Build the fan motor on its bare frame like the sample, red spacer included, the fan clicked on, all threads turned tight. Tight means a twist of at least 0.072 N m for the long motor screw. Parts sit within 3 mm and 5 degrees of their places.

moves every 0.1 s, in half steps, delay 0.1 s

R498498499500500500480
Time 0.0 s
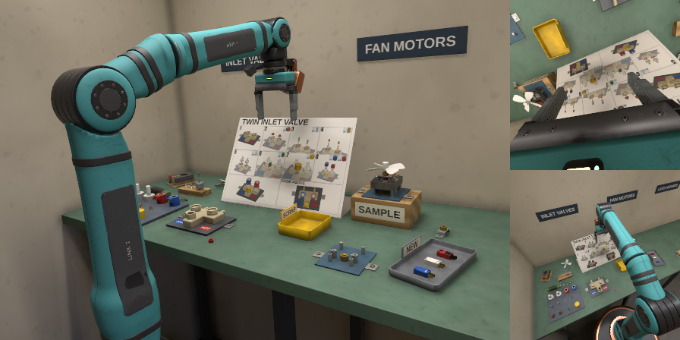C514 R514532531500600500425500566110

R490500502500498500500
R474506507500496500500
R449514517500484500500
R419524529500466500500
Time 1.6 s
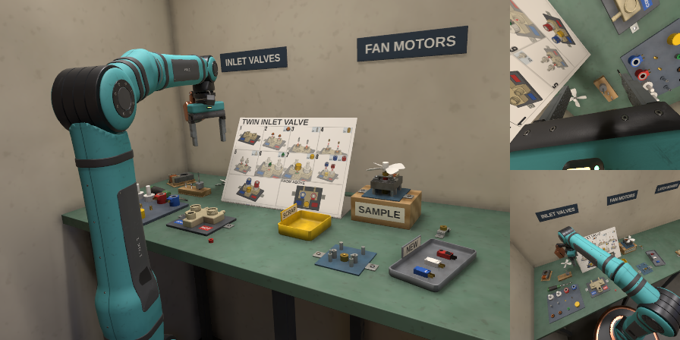C514 R457553564501600500419500441090

R410540596499410502500
R414540598499410502500
R418538602502410501500
R422538604501412503500
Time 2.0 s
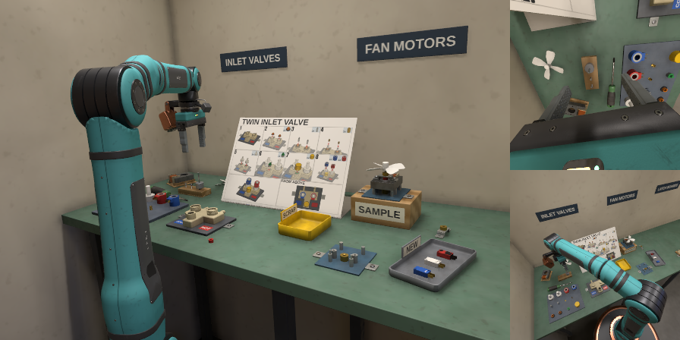C514 R441560581501600499461500408090

R427538607501414503500
R431538609500418500500
R436538611502422501500
R440538613502424501500
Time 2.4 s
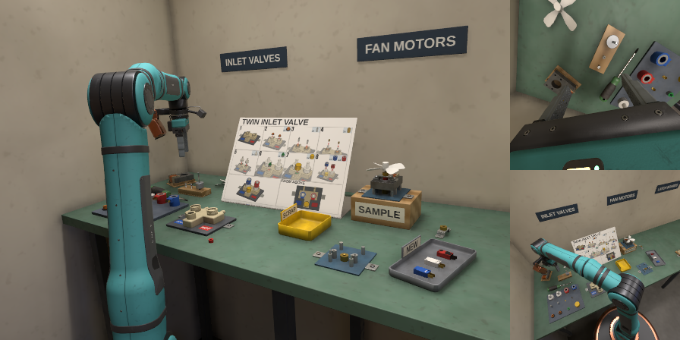C514 R429567599501600499511499401090

R444540613502428501500
R449542608500434500500
R459540591500450500500
R473536565
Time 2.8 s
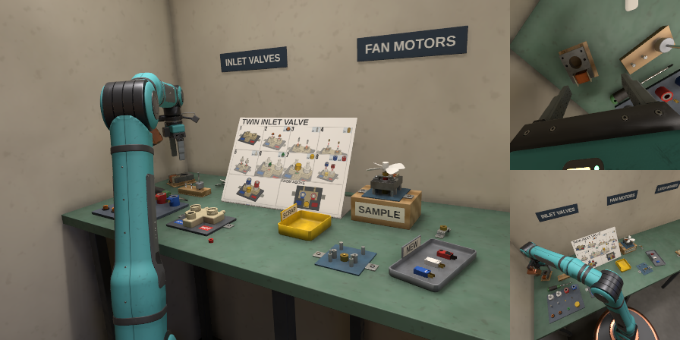C514 R419574619500600500551499414090

R485524535502488501500
hold
R497502501
hold
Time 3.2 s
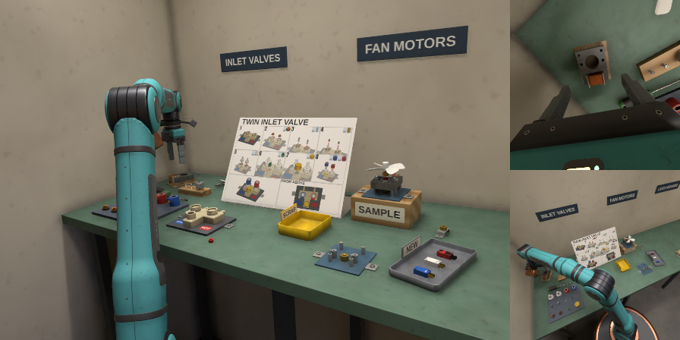C514 R416579626500600500559500419090

hold
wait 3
R500494496
hold
R500494496
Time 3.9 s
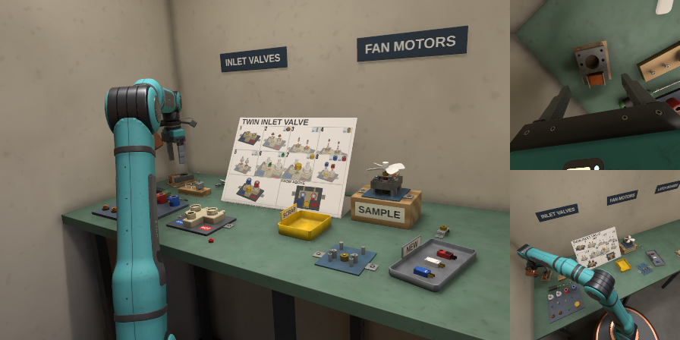C514 R416579626500600500559500419090

hold
hold
R503510499500502500500
R506524501
R511546505
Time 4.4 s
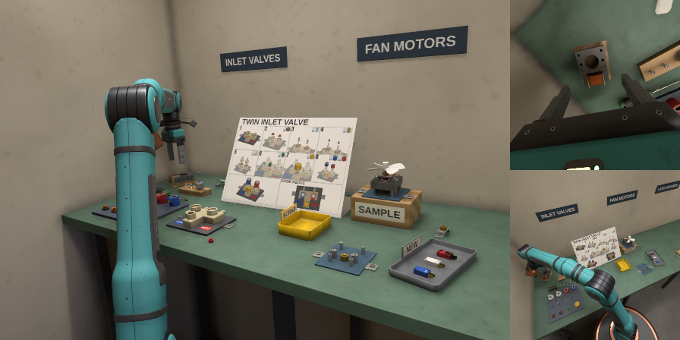C514 R416579625500600500558500419090

R512562508500502500500
R510570507
R507568504500502500500
R504552500
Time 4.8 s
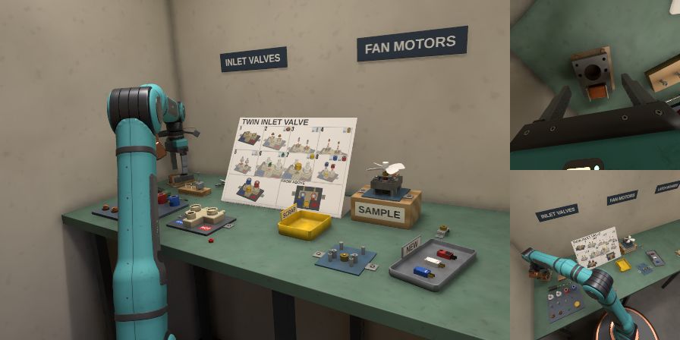C514 R418591627500600500557500418090

R504536497
R501518498
hold
hold
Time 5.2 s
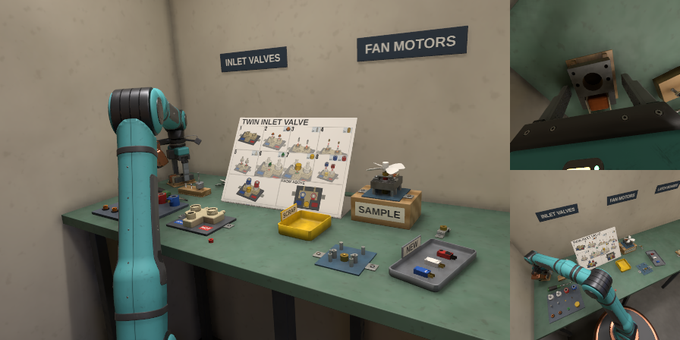C514 R418597627500600500557500418090

R499496497500500500460
R501496498500500500460
R501496498500500500460
R501498498500500500460
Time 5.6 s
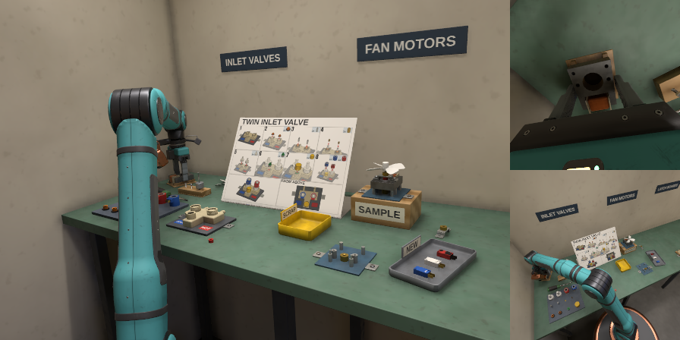C514 R418597627500600500557500418061

R501498498502500501490
R501498498502500501490
R501498498500500500490
hold
hold
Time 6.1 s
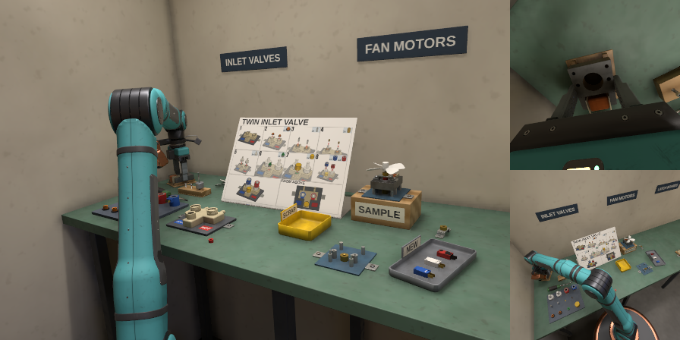C514 R418597627500600500557500418062

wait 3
R499482497
R500460496502502501500
R503424490502508501500
R508394479502514501500
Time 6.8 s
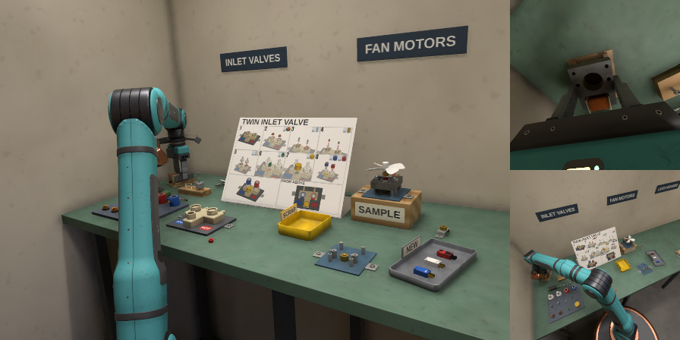C514 R418594627500600500556500417062

R519384453500524500500
R532396426500532500500
R542428401500538500500
R550458384500540500500
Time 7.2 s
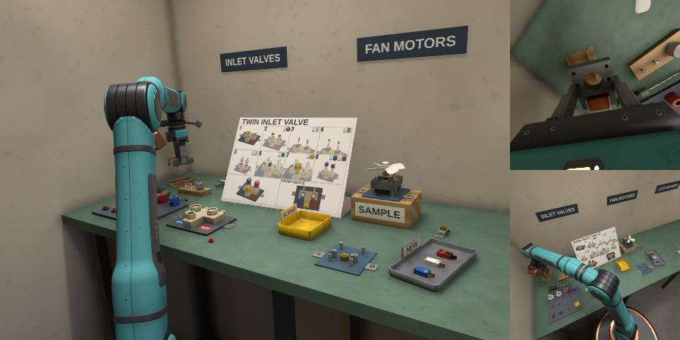C514 R422577619500600500543500410062

R554480377500542500500
R559490375500544500500
R560492374500546500500
R562494374498548499500
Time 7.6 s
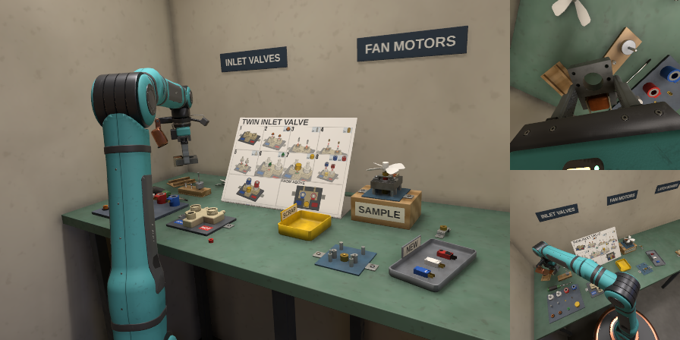C514 R432574599500600500519500402062

R564494375498548499500
R566494376500550500500
R567494377500550500500
R567494377500550500500
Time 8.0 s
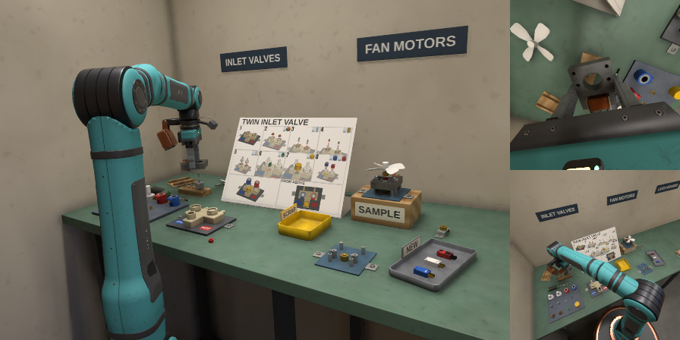C514 R443574578500600500490500401062

R568494380500552500500
R570494381500552500500
R573494380500552500500
R575494381498552499500
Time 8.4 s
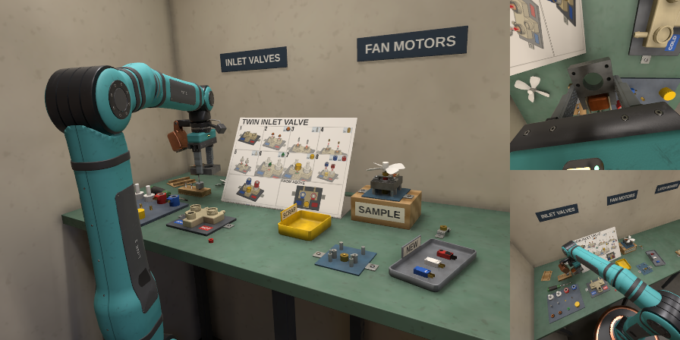C514 R455574557500600500460500408062

R575494383498554499500
R577494384499554497500
R579494385501554498500
R579494385501554498500
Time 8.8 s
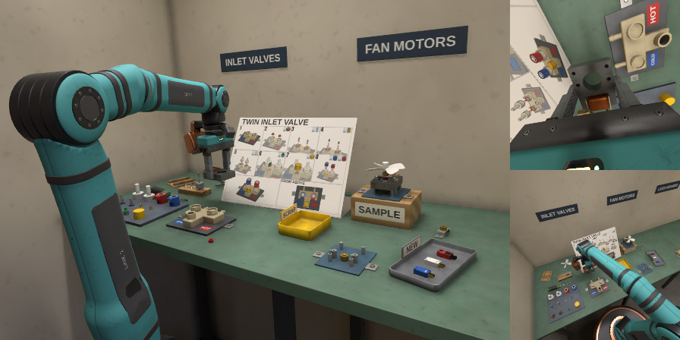C514 R469574537500600500433500426062

R580494388500554500500
R582494389498554499500
R584494390498554499500
R585494390498552499500
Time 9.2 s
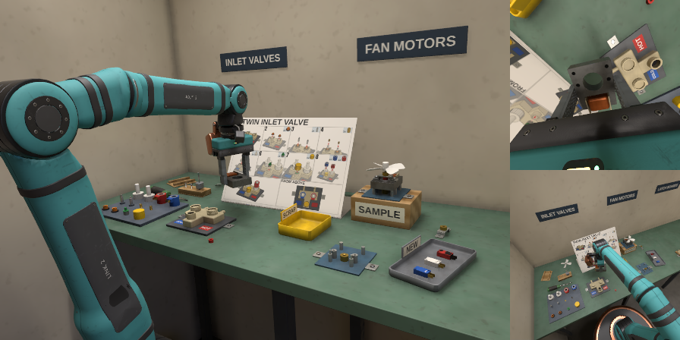C514 R483574518500600500413500451062

R587494391498552499500
R589494392499552497500
R591494393499552497500
R590494395499550497500
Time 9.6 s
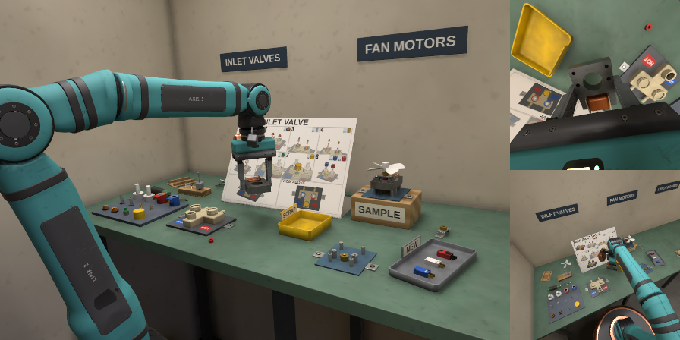C514 R498574500500600500402500481062

R593494397498550499500
R595494398498548499500
R597494398498548499500
R597494398499546497500
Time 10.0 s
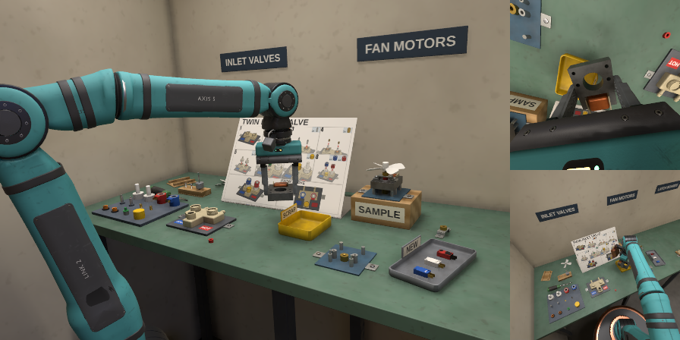C514 R514574482499600500401499511062

R599494399499544497500
R600496402498544499500
R601500403498542499500
R600510406500540500500
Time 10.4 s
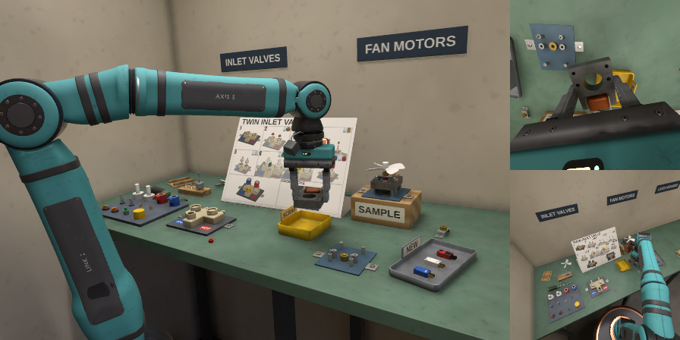C514 R531574466500600500407500537062

R590536417500536500500
R573558433498530499500
R548564457498520499500
R524554478
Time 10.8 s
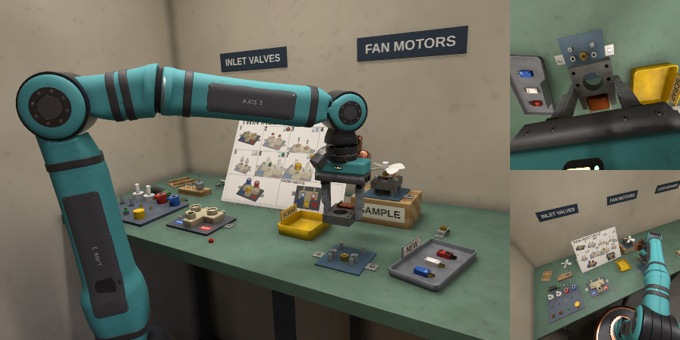C514 R545581452499600500417500556062

R508530493
hold
hold
hold
